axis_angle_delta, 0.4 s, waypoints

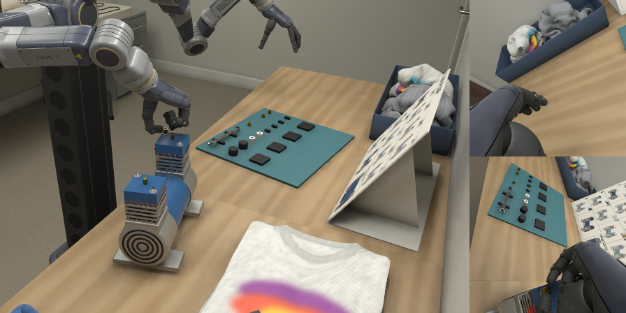R 385 -299 976, -1 0 -100, 50 87 -1, 6, tips 18 32 106, 18 62 108, 6 44 73, -10 40 64, -21 39 57. L 374 447 975, 0 0 -100, -97 -26 0, 96, tips 15 12 123, 21 -106 124, 4 -106 125, -13 -107 122, -28 -104 102. Base. Camera 857 -1070 1425, -33 81 -49, 91 40 5

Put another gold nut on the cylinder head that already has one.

right position: 0.1 3.8 1.7; rotation: 0.05 -0.03 -1.00 3.4; gripper: 1.0; thumb: -0.1 -0.3 0.1; index: -0.1 0.4 0.0; middle: 0.0 0.0 0.1; ring: 0.0 0.0 0.1; little: 0.0 -0.1 0.2
left position: 0.0 0.0 0.0
base: 0.0 0.0 0.0
